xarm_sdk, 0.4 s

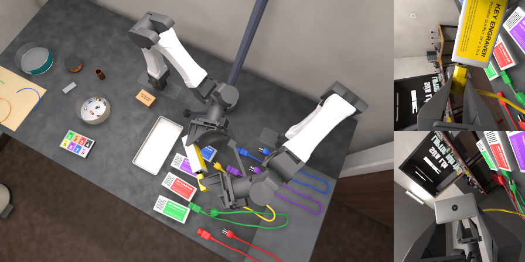R 281 -9 194, 99 12 -8, -13 46 -88, 59. L 369 80 233, 58 -70 -41, -14 40 -90, 25. Camera 431 87 962, -25 -13 -96, -46 89 0
right.set_servo_cartesian([280.6, -9.4, 194.2, -95.0, 27.8, -85.1])
right.set_gripper_position(665)
left.set_servo_cartesian([369.4, 80.2, 233.0, -114.2, 7.9, -143.8])
left.set_gripper_position(285)

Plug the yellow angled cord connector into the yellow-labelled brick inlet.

right.set_servo_cartesian([280.4, -9.2, 194.3, -95.0, 27.8, -85.1])
right.set_gripper_position(552)
left.set_servo_cartesian([365.4, 76.3, 232.1, -113.9, 7.2, -145.0])
left.set_gripper_position(172)
